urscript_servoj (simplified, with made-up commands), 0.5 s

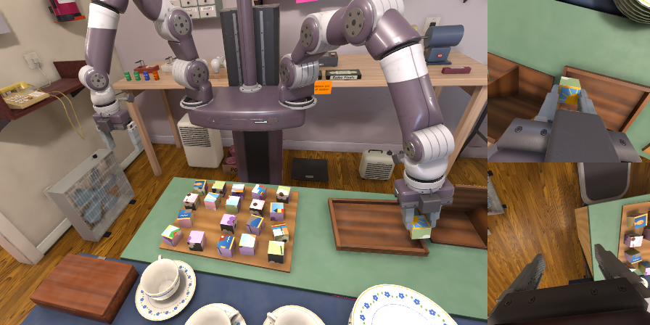R joints 35 9 20 119 0 32 -35, 310 -362 955, 0 0 -100, 0 100 0, 94. L joints 33 41 22 79 -21 32 -12, 439 490 861, -1 23 -97, 7 -97 -23, 38. Torso joints 688. Base. Camera 894 202 1357, -78 -22 -59, -20 98 -9
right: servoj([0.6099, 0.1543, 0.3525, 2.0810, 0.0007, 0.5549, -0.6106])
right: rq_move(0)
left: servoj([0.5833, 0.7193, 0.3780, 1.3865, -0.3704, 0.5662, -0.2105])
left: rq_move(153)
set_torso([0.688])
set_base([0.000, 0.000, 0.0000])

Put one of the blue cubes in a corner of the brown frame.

right: servoj([0.6107, 0.1543, 0.3526, 2.0811, 0.0011, 0.5546, -0.6117])
left: servoj([0.5824, 0.8026, 0.4038, 1.3382, -0.4073, 0.5142, -0.1670])
left: rq_move(180)
